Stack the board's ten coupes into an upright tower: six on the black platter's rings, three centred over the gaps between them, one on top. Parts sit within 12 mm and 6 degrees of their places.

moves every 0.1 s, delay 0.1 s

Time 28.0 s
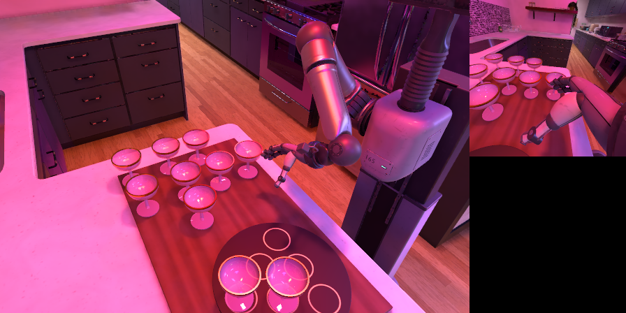C539 R521633411432572490485500599081t513482599i518597600m503598601r490598597e548566456

R493503566500520502500
R492505564500517502500
R492506556500513501500
R492508545
R495507530
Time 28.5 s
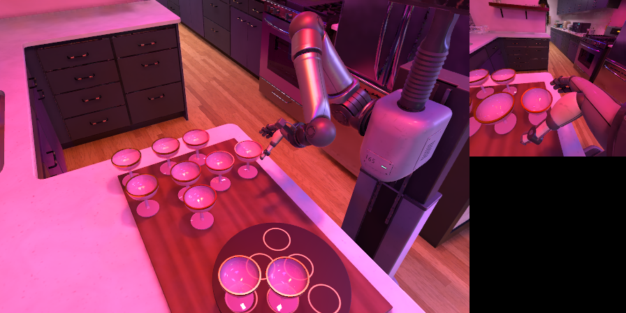C539 R518635436429571505508500600081t513482599i518597600m503598601r490598597e547566471

R497505516
hold
hold
hold
hold
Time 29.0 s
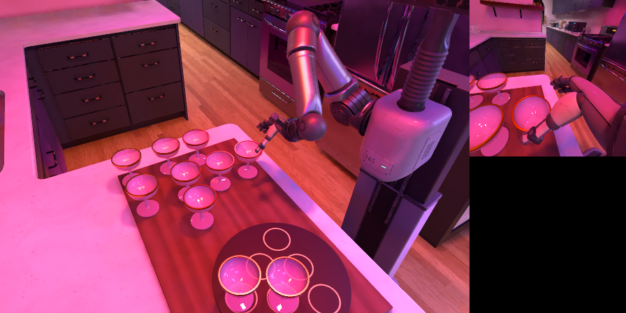C539 R517637444430571508511500599081t513482599i518597600m503598601r490598597e546567477

hold
R501499498
hold
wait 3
Re492507504
Re483516508
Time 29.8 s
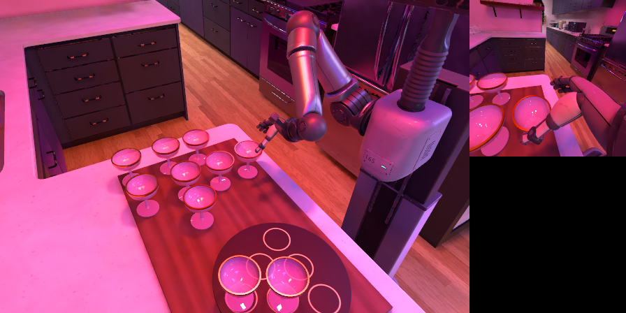C539 R517637444430571508511500599081t513482599i518597600m503598601r490598597e546567477

Re476525512
Re473530513
Re478526510
hold
hold
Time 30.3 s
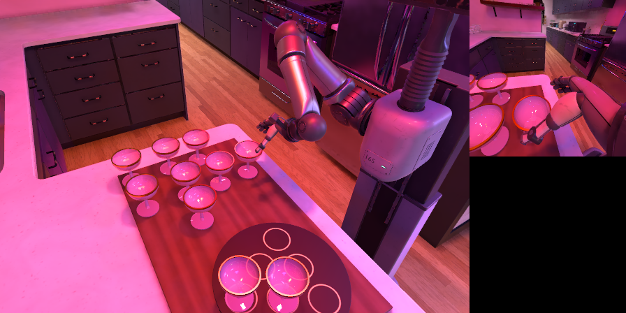C539 R517637443430571508511500599081t513482599i518597600m503598601r490598597e538576481

R501499499
hold
hold
R492513500e501498494
R484525499e501495486
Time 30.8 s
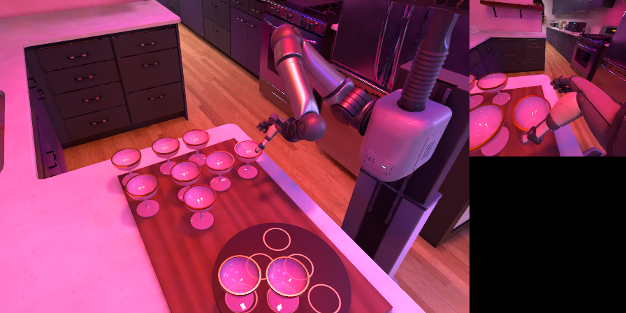C539 R516638444430571508511500599081t513482599i518597600m503598601r490598597e537578481

R481533500e501494480
R482531500e501494479
R488524501e502495482
R492516501t500504502i500496502m500496502r500496502e502496486
R496509500t500505503i500495503m500495503r500496503
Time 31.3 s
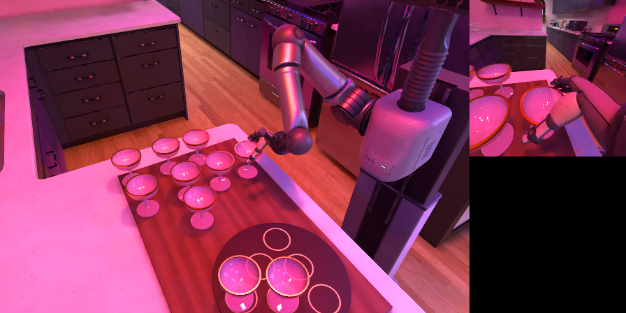C539 R509649444430571508511500599081t513482600i518596600m503597601r490597598e537575474

Rm500495503r500496503
R500502499t500505503i500496503m500495503r500496503
Rt500507503i500501500m500495502r500494502
Rt500502501i500501499m500495501r500494502
Rm500495500r500494501
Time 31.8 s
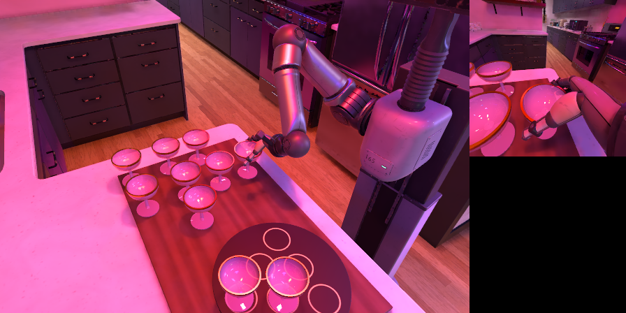C539 R509650444430571508511500599081t513487603i518596601m504589605r490590602e537575473

Rm500495500r500494500
Rm500494500
Rt499502500m500499500r500499500
Rt499514504i499494502m500497501
Rt499526505i499488504m500494501
Rt500533503i499483504m500489500
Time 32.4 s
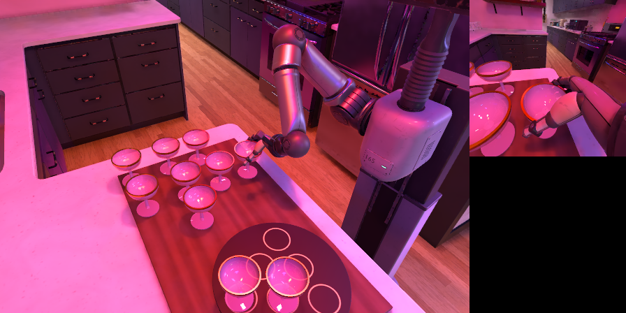C539 R509650444430571508511500599081t514492604i518593602m503586605r490585602e537575473

Rm500487500
Rt500527502i499483504
Ri499483504m501485500
hold
Re496505503
Re489514510
Re484523515
